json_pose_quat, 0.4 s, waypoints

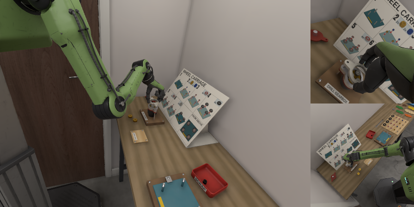R 470 -338 120, -1 -2 -100, 80 -60 0, 51, tips 15 13 124, 24 79 125, 6 78 125, -10 43 56. Base. Camera -287 -607 533, 83 28 -47, 38 -92 12
{"arm": {"position": [0.470, -0.338, 0.120], "rotation": [0.003, 0.895, 0.446, -0.010], "gripper": 0.051, "thumb": [0.015, 0.013, 0.124], "index": [0.024, 0.079, 0.125], "middle": [0.006, 0.078, 0.125], "ring": [-0.010, 0.043, 0.056]}, "base": [0.000, 0.000, 0.000]}

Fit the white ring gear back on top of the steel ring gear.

{"arm": {"position": [0.468, -0.339, 0.117], "rotation": [0.004, 0.895, 0.446, -0.010], "gripper": 0.036, "thumb": [0.016, 0.033, 0.121], "index": [0.023, 0.068, 0.124], "middle": [0.006, 0.068, 0.122]}, "base": [0.000, 0.000, -0.001]}
